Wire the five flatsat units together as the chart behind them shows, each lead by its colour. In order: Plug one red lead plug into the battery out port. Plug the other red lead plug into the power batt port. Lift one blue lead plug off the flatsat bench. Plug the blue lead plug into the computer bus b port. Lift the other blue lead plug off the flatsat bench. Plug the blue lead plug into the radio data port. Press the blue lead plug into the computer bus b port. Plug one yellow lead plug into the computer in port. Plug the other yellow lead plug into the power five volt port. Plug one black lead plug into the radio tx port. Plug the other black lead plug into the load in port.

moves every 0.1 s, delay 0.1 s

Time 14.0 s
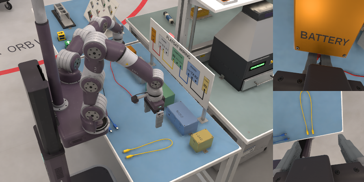C542 R522762493499600500545500411094e465667496 L472830701498600498548499412012e448734651

L505498502
L506498503
L506498504
L507498504
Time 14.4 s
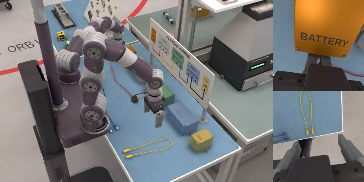C542 R521762493499600500545500411094e465667496 L472830701497600497548499412012e448736651

L507498505
L508498505
L507498504
L507498504
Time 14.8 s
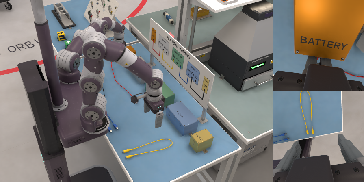C542 R521762493499600500545500411094e464667496 L474830702497600497548499412012e449737651

L508498505
hold
hold
L502499501501500499500
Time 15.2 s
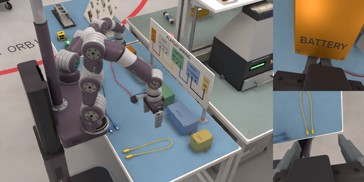C542 R521762493499600500545500411094e465667496 L474830702496600497548499412012e449738651

L502498501502500499500
hold
L503498501501500499500
hold
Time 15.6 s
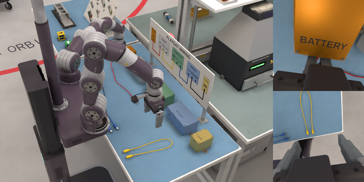C542 R522762493499600500545500411094e465667496 L474830702496600498548500412012e449736651

hold
hold
L502498500
L500498500
L498498499
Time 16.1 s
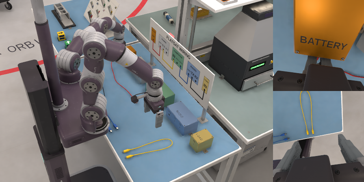C542 R522762493499600500545500411094e465667496 L474830702497600498548500412012e449736651

L497497498
hold
hold
hold
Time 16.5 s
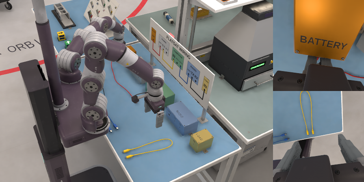C542 R522762494499600500545500411094e464667496 L474830702498600498548500412012e448735651

L499498498
hold
hold
hold
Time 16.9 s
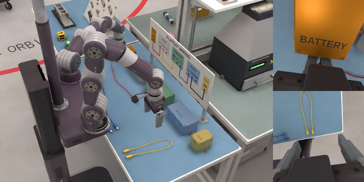C542 R522762494499600500545500411094e464667496 L474830702498600498548500412012e448735651

L498498498500500500519
hold
hold
hold
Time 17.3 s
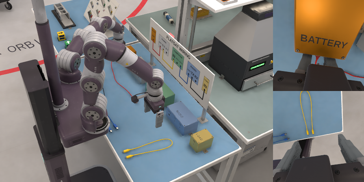C542 R522762493499600500545500411094e464667496 L473830702498600499548500412031e448735651

L499498499
L498496499
L496491498
L492482495500502500500
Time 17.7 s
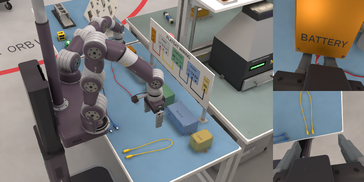C542 R522762494499600500545500411094e464667496 L473830702498600498548500412031e448734651

L488473490500506500500
L484469482500512500500
L486471471499518500504
L497480458499522500500
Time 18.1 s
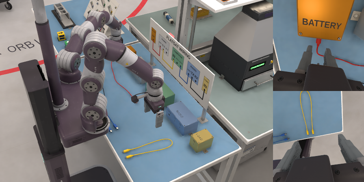C542 R522762494499600500545500411094e464667496 L468820698498600499539500408031e445722648

L510490448499524500505
L519497443499525500500
L524500440498525500503
L525501439498525500500
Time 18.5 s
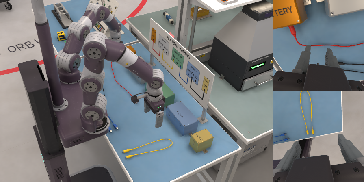C542 R522762493499600499545500411094e465667496 L471815678498600500506500400038e447707638

L525501439499525500503
L525501439499525500500
L525501439498524500504
L525502439498524499500
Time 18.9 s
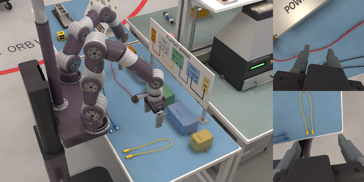C542 R522762493499600499545500411094e464667496 L481816653497600500470499405044e456701625

L525502439498525499503
L525501439498525499500
L524501439498525499503
L524502439498525499500
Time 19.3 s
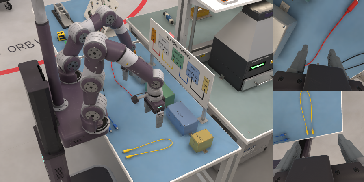C542 R522762493499600500545500411094e465667496 L492817628497600499438498421051e464699611

L523504444498524499500
L519510453499521499500
L513514465499517499500
L506514481498511500500
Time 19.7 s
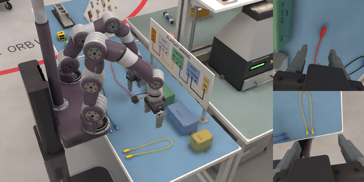C542 R522762493499600500545500411094e464667496 L501819605497600499415498447054e471700597

L501512493
L500506498499502499500
hold
hold
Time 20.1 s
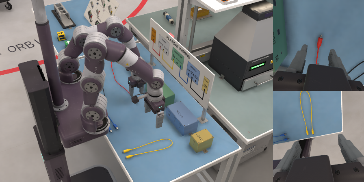C542 R522763493499600500545500411094e465667496 L503824600497600498410497456054e474704595

hold
L498508500501500499478
L497517500
L496523500501500498500
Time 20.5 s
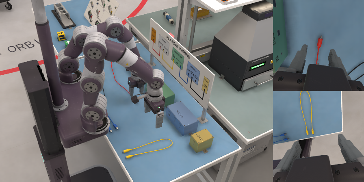C542 R522762493499600500545500411094e465667496 L503825600498600499410498456043e475705594

L496525500
L497522500501501498500
L498517500
L499510499500500499500
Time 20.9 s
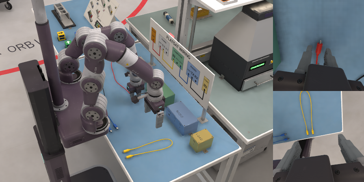C542 R522762493499600500545500411094e464667496 L502836600500600500410500457032e478713595

hold
L499500500
hold
hold
L499499500500500500468
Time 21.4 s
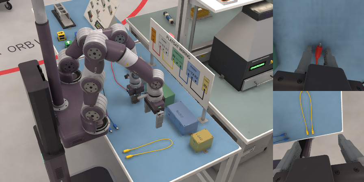C542 R522762493499600500545500411094e464667496 L502838599500600500410500457032e479715595

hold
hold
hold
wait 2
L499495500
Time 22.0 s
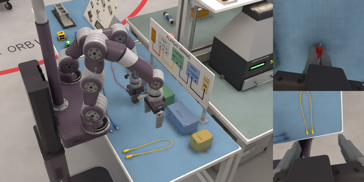C542 R522762493499600500545500411094e464667496 L502838599500600500410500457012e479715595

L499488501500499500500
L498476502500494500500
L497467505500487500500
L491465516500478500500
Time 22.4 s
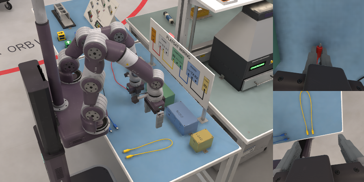C542 R522763493499600500545500411094e464667496 L502833600501600500411501454013e477710595

L485468530499470501500
L480477544499466501500
L477486554500464501500
L474493559500463501500
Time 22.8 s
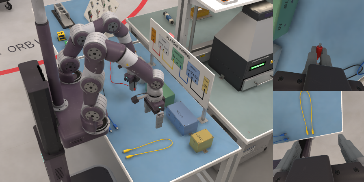C542 R522762493499600500545500411094e465667496 L497820611501600499436500423012e468700602

L473497560501463501500
L473500559501464501500
L473501559501464501500
L474505558501464501500
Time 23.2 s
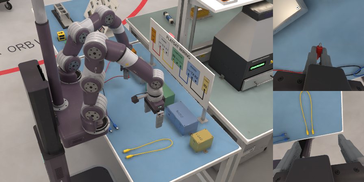C542 R522762493499600500545500411094e465667496 L487819636501600499485499401012e460700617

L476509556501465500500
L485515548501470500500
L495519539501475501500
L507519527501484501500
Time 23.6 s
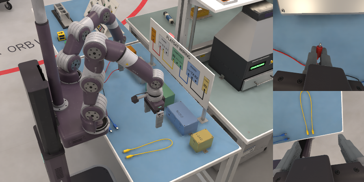C542 R522762493499600500545500411094e465667496 L478823659501600499533498406012e454707631

L514516517501492500500
L513509509
L509504504501499499500
hold
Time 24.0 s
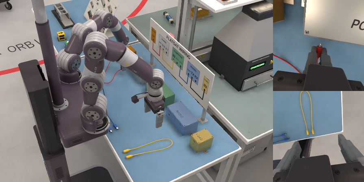C542 R522762494499600500545500411094e464667496 L483830668500600499547499412012e457716636

L501499500
hold
hold
L500499500
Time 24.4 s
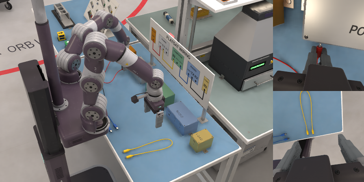C542 R522762493499600500545500411094e464667496 L484830668500600500548499412012e457717636

L501499501
L503499501
L504499501
L505499501
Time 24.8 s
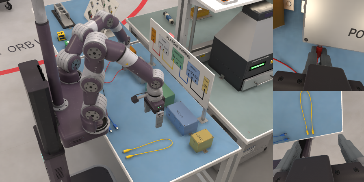C542 R522762493499600500545500411094e464667496 L485830669500600500548499412012e458717636

L505499502
L504499502
L504499502
L504499502
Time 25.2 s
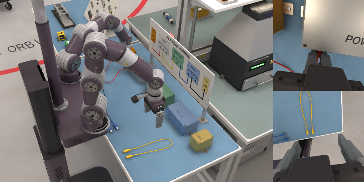C542 R522762493499600500545500411094e464667496 L487830670500600500548499412012e459718636

L505499503
L507497504
L507497504
L508497505
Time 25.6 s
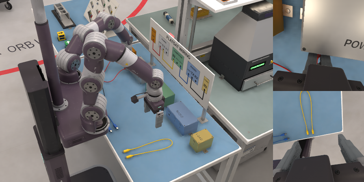C542 R522762493499600500545500411094e464667496 L488830670499600499548499412012e460720637

L510497506
L511497507
L510497507
L512497507
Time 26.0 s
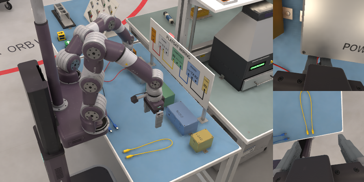C542 R521762493499600500545500411094e464667496 L489830671498600498548499412012e460721637

L514497509
L516497510
L502501501500500500500
hold
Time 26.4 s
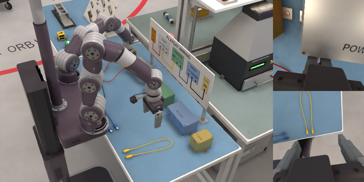C542 R521762493499600500545500411094e464667496 L490830671497600497548499412013e461723637

hold
hold
hold
hold
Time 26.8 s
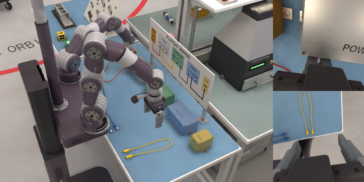C542 R521762493499600500545500411094e465667496 L490830671497600497548499412012e461722637

hold
L502501500
L500501499
L498501498
L497501497
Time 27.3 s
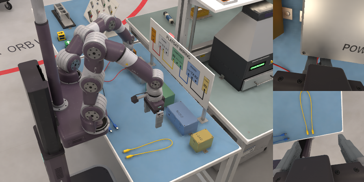C542 R522762493499600500545500411094e465667496 L490830671498600498548499412012e461722637

hold
hold
hold
L499499499500500500500
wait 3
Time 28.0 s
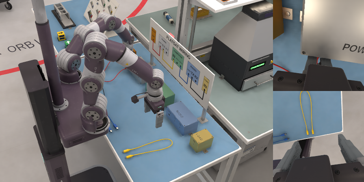C542 R522762493499600500545500411094e464667496 L490830671498600498548499412012e460721637

L499499499
hold
hold
hold
L499499499500500500519
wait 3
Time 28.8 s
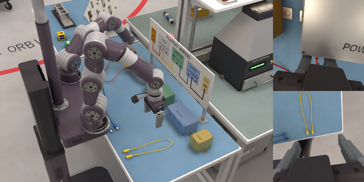C542 R522762493499600500545500411094e464667496 L489830671498600498548499412031e460721637

hold
L498499499
L496497498500500501500
L494489496
L492480495
L484471491
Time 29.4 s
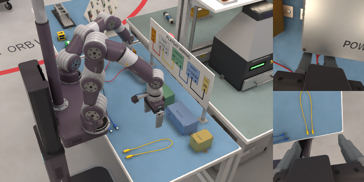C542 R522762493499600500545500411094e464667496 L488829670497600498548499412031e460719636

L475465486499500500500
L467461482
L462462479
L461464478
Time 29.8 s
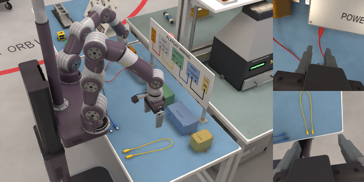C542 R522762493499600500545500411094e464667496 L479815665498600498548499412031e452704631

L463467479
L471474484
L481483489
L491492495
